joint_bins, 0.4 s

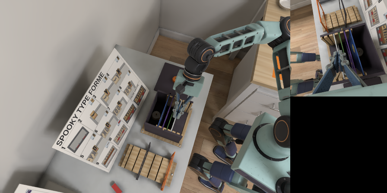R joints 62 81 104 120 126 -76 -45, 395 121 123, -12 48 -87, 97 24 0, 2. Torso joints 253. Base. Camera 343 408 892, 24 -32 -91, -82 -58 -1

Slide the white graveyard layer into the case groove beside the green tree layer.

128 129 128 128 127 128 129 31 128 128 128 128
